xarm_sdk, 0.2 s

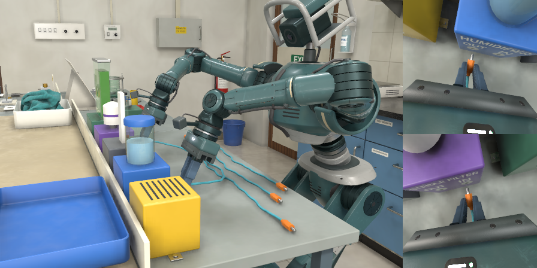R 536 -218 54, 42 -1 -91, -1 -100 1, 14. L 532 207 52, 42 1 -91, 1 -100 -1, 14. Base. Camera 823 1032 393, -36 -90 -24, -93 37 1
right.set_servo_cartesian([535.6, -217.8, 53.7, 179.5, -25.0, -0.2])
right.set_gripper_position(112)
left.set_servo_cartesian([531.7, 207.1, 51.8, -179.5, -25.0, 0.3])
left.set_gripper_position(112)
base.move(0.0, 0.0, 0.0)

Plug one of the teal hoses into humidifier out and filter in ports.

right.set_servo_cartesian([544.9, -219.6, 55.3, 179.5, -25.1, -0.2])
right.set_gripper_position(0)
left.set_servo_cartesian([541.9, 208.9, 53.0, -179.5, -25.0, 0.3])
left.set_gripper_position(0)
base.move(-0.2, 0.2, 0.0)
